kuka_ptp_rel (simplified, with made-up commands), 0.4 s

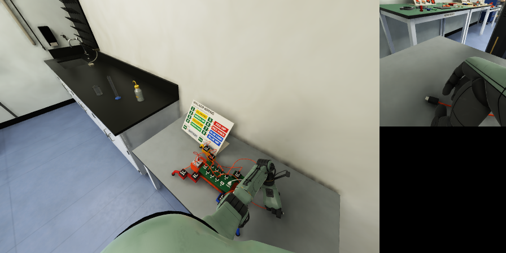R joints 72 33 54 -41 -107 157, 86 -575 30, -33 -38 -87, -72 69 -2, 12, tips 22 35 129, 23 78 131, 8 53 89, -14 48 79. Torso joints 685. Base. Head -24 44. Camera 106 -34 869, 66 -29 -69, -40 -92 0

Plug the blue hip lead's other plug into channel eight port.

PTP_REL {A1 2.11, A2 1.40, A3 -6.23, A4 0.70, A5 4.56, A6 2.38}
